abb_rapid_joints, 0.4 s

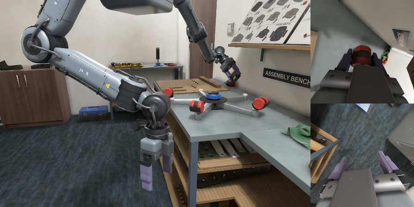R joints -42 12 -4 111 2 -67 22, 171 -295 -12, 4 -11 -99, -21 -97 10, 94. L joints 20 40 104 23 -76 -86 30, 341 667 121, 57 -41 -71, 52 -48 70, 59. Torso joints 544. Base. Camera 360 -740 363, -37 88 -30, 92 38 -3
T_ROB_R: MoveAbsJ [-41.7,12.1,-4.3,110.8,1.6,-67.3,21.6], vmax, fine, tool0;
T_ROB_R: g_MoveTo 94.0;
T_ROB_L: MoveAbsJ [20.5,39.8,103.9,22.7,-75.8,-85.6,30.1], vmax, fine, tool0;
T_ROB_L: g_MoveTo 59.0;
Set_torso [544.0];
Set_base [0.0,0.0,0.0];

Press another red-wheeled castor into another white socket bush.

T_ROB_R: MoveAbsJ [-41.7,12.2,-4.2,110.8,1.6,-67.3,21.6], vmax, fine, tool0;
T_ROB_L: MoveAbsJ [24.1,39.5,100.8,14.8,-71.3,-83.1,-14.8], vmax, fine, tool0;
T_ROB_L: g_MoveTo 49.0;
Set_base [-0.1,0.0,0.0];
